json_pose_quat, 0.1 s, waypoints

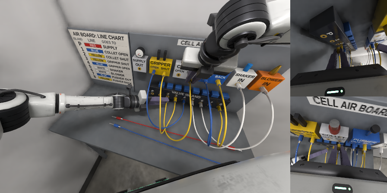R 428 -281 227, 47 -25 -85, -48 -88 -1, 14. L 469 -209 66, 7 -95 -29, -17 -30 94, 13. Base. Head -13 47. Camera 146 -17 484, 66 -16 -73, -23 -97 0
{"right": {"position": [0.428, -0.281, 0.227], "rotation": [0.066, 0.931, -0.240, 0.268], "gripper": 0.014}, "left": {"position": [0.469, -0.209, 0.066], "rotation": [0.591, 0.801, -0.047, 0.077], "gripper": 0.013}, "base": [0.000, 0.000, 0.000], "head": [-0.231, 0.822]}

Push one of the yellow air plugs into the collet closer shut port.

{"right": {"position": [0.445, -0.291, 0.227], "rotation": [0.071, 0.930, -0.244, 0.265], "gripper": 0.001}, "left": {"position": [0.486, -0.217, 0.066], "rotation": [0.589, 0.803, -0.046, 0.079], "gripper": 0.000}, "base": [0.001, 0.000, 0.000], "head": [-0.231, 0.816]}
